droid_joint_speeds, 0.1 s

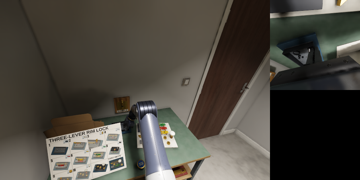R joints 8 66 57 26 61 -108, 656 4 43, 5 38 -92, -100 8 -2, 3. Torso joints 582. Base. Camera 33 127 776, 84 -28 -47, -31 -95 0

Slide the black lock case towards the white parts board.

[0.00, 0.01, -0.01, 0.00, 0.00, 0.01, 1.00, 0.000, 0.000, 0.000, 0.00]
